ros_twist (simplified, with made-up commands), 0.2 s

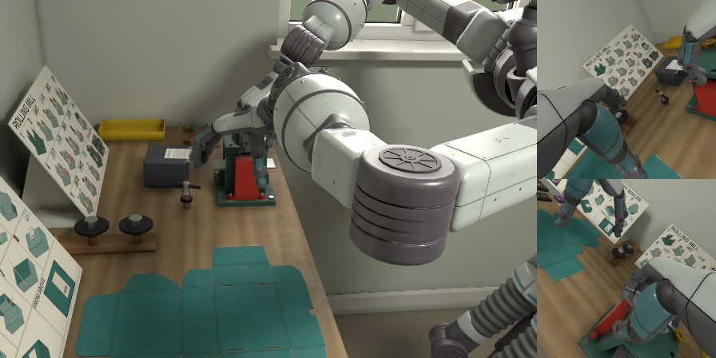R 650 -137 174, 3 3 -100, 83 55 4, 43, tips 25 27 153, 34 90 154, 9 90 154. L 678 81 201, 13 -4 -99, -96 25 -13, 119, tips 21 13 152, 34 -129 154, 9 -130 155. Base. Camera 504 1159 758, 8 -88 -47, -99 -11 5

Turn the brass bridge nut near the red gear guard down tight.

right_twist: {linear: {x: 0.055, y: 0.029, z: -0.001}, angular: {x: 0.00, y: 0.00, z: 0.00}}
right_gripper: {position: 0.038}
right_thumb: {thumb_x: 0.000, thumb_y: 0.000, thumb_z: 0.000}
right_index: {index_x: 0.000, index_y: 0.000, index_z: 0.000}
right_middle: {middle_x: 0.000, middle_y: 0.000, middle_z: 0.000}
left_twist: {linear: {x: 0.000, y: 0.000, z: 0.000}, angular: {x: 0.00, y: 0.00, z: 0.00}}
left_gripper: {position: 0.119}
left_thumb: {thumb_x: 0.000, thumb_y: 0.000, thumb_z: 0.000}
left_index: {index_x: 0.000, index_y: 0.000, index_z: 0.000}
left_middle: {middle_x: 0.000, middle_y: 0.000, middle_z: 0.000}
cmd_vel: {linear: {x: -0.001, y: 0.001}, angular: {z: 0.00}}
